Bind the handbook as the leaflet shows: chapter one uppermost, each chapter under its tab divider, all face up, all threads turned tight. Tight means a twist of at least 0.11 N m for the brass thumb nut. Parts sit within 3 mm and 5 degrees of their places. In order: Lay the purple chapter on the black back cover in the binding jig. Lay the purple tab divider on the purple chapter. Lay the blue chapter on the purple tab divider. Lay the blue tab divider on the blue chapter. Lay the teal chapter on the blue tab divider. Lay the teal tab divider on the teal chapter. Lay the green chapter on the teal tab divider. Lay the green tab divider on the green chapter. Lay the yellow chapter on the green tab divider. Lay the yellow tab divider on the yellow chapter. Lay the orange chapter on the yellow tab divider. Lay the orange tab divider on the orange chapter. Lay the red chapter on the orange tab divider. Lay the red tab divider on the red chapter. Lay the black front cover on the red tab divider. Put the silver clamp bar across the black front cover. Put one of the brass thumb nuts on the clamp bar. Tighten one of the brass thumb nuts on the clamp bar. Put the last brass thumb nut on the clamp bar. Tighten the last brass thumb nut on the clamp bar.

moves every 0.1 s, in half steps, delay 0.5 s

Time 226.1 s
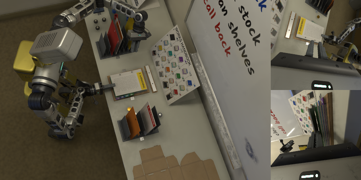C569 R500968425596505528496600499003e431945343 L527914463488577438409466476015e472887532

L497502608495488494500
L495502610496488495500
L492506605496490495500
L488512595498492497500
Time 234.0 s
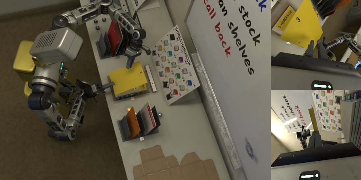C569 R499951421592473529524596513000e433942338 L520928433475581447442443442015e486890516

R502510499 L502506499502500499500
L500502500
R500502500500500500500
hold
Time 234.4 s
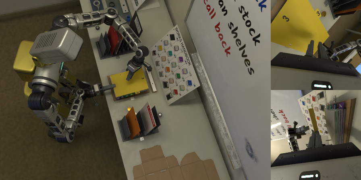C569 R501959420596499528501600501000e431942337 L520947425468586461445450433015e492895501

R500500503 L499496506499500498500
R498498514 L496476528491508491500
R494500526 L493454555483516480500
R493506527 L491444569478520476500
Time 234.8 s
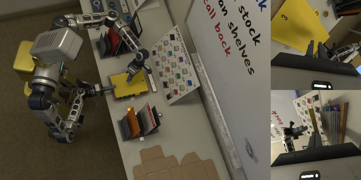C569 R501961420596504527496600499000e431942337 L521948424468587462445450433015e492895501

R496512518500498500500 L491444569477520475500
R497518507 L489444567478520476500
R498522501 L488442568480520475500e447478570
R500526500 L488442568480520475500e444476566
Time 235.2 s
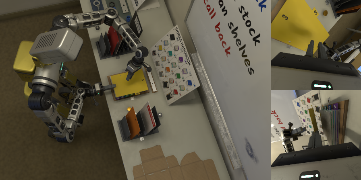C569 R501961422596504527496600499000e431943339 L520943430472587458438451439015e489893509

R500524500 L489442567478520476500
R500516500 L489444567478520476500
L489446570481520477500
L487454574482516479500
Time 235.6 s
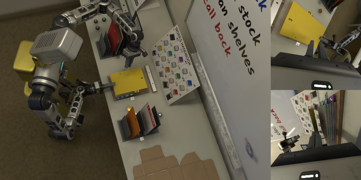C569 R500964425596504528496600498000e430944341 L517931445481583448421456457015e478890526

L484462581484510482500
L483474589487504485500
L480484596489498488500
L481492603491492491500
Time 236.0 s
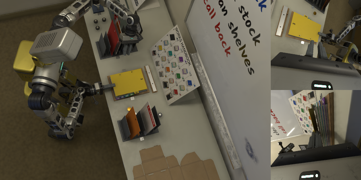C569 R500968425596504528496600498000e430944342 L515919460488577438409466476015e465886538

L480498606495490494500
L480502606496490495500
L479506604495490496500
L477512598496492495500e451484508
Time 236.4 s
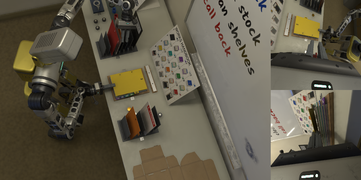C569 R500968425596504528496600498000e430944342 L511913478495571430405475482015e449881546

L478516585498494497500
L483514559
R500500500 L489510533
L495506514
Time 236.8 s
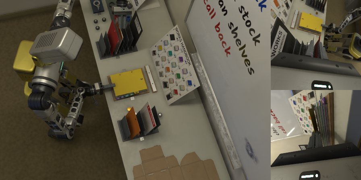C569 R500968425596504528496600498000e430944342 L507913501503569427405478476015e434874550

hold
L500500500
hold
L499502498
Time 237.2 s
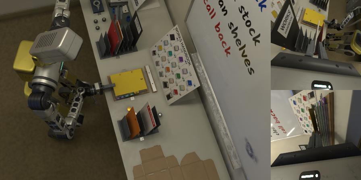C569 R500968425596504528496600498000e430945342 L503915514506567426406480473015e428873550

L496522498
L494542495
L491550494
L491546494
L495530496
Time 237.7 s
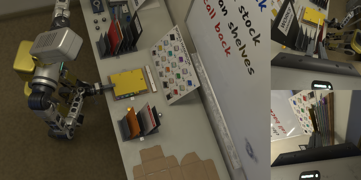C569 R500968425596504528496600498000e430945342 L503916515506568427406480473015e428873550

hold
hold
R500500500500500500510 L500500500500500500485
R500500500500500500509
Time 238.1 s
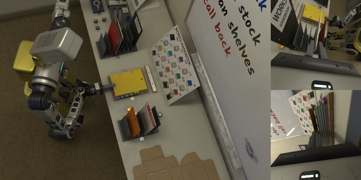C569 R500968425596504528496600498000e430945342 L501925514506568427406480473015e427873550

hold
hold
R498500497 L502494499
R485500483 L512470489
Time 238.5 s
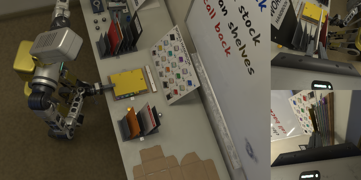C569 R500968425596504528496600498011e430945342 L501927514506568427406479473008e428873550

R474498472502500499500 L520446473
R477488475504500492500 L527448446
R487476485510498483503 L531462420
R496466498513498473500e512496499 L534474404
R504460505517496468503 L534480397
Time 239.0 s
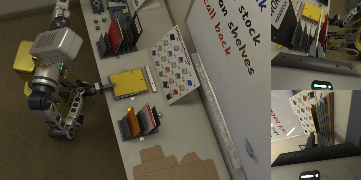C569 R500968424596504528496600499009e429944341 L501926513505568427406479473004e428873550

R504456509517496465500 L532480395500500500500
R499458508517496465500 L531478396500498503500
R494458505517496465500 L524478401497496510500
R488460501517496465505 L516476407496494518500
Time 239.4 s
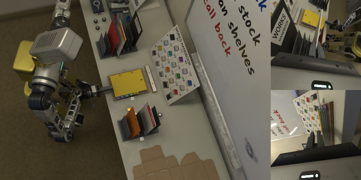C569 R495964420596495529504600503012e428943338 L507916500506568427406479473004e434875550

R486462498517496465500 L507474411494490526500
R482464496520496466500 L501472416495488531500
R478466494517496465500 L499470417495488534500
R473470493517498465504 L499470417494486536500e560504464
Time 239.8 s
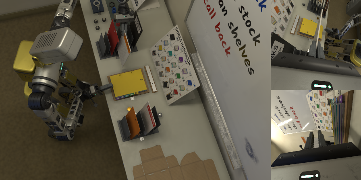C569 R496955421590468529529594516015e432944341 L514912478505568427407478472004e447881547

R474474492517498468500 L499470417494486536500e556496464
R477478492514496472500 L498470422495488534500
R486486495508498484500 L500480448496492522500
L498490477498496511500
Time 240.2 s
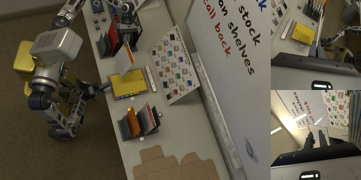C569 R492947421578443526550581529020e434944346 L515906459497566425415459467004e461884540

L499498496498498504500
hold
hold
hold
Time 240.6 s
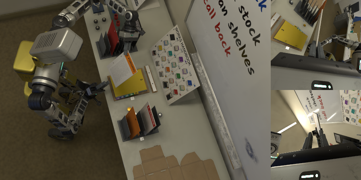C569 R487942419563425520566565539024e436945349 L515900442488562422431438462004e472884533

R514484505500500500495
R529466509500500500490
R535456511
R531462509e524484500
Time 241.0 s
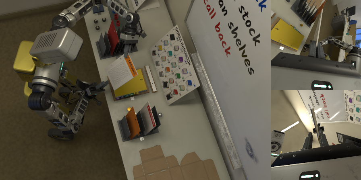C569 R487942419562424520566564539024e436945349 L515900441487561422434436461004e472884533

R519476506
hold
hold
R500500500500500500486
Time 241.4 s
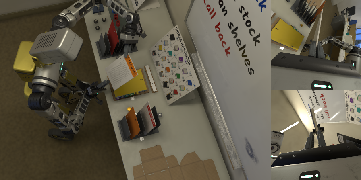C569 R491937420562424519566564539014e439944349 L515900441487561422433436461004e472884533

hold
hold
hold
L500500500500500500511
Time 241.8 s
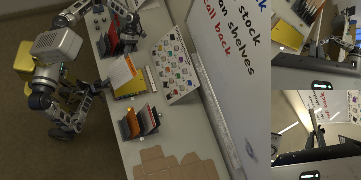C569 R494933421562424520566564539014e441942349 L515900441487561422433436461004e472884533

hold
hold
hold
L502494506
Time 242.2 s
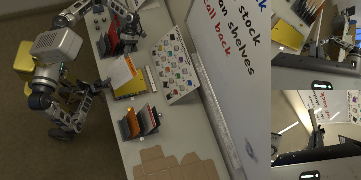C569 R494933422562424520566564539003e441942349 L515900441487561422434436461004e472884533

L511468532
R502502499498500501500 L519446558
R504514499494502512500 L515462544503500500500
R510526500488504524500 L507500513507500503500
R512534499485504531500 L502546479515500507500
